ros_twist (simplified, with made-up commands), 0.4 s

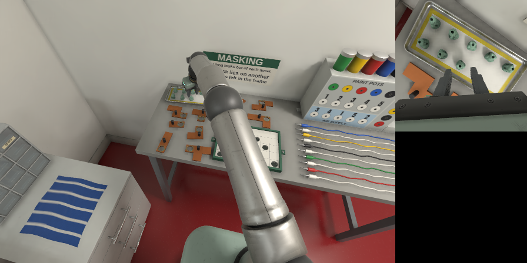R 732 353 59, 23 19 -96, 64 -77 0, 35. Camera 6 167 703, 60 13 -79, 22 -98 0

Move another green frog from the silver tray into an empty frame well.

twist: {linear: {x: 0.018, y: 0.024, z: -0.014}, angular: {x: 0.01, y: 0.00, z: 0.00}}
gripper: {position: 0.035}
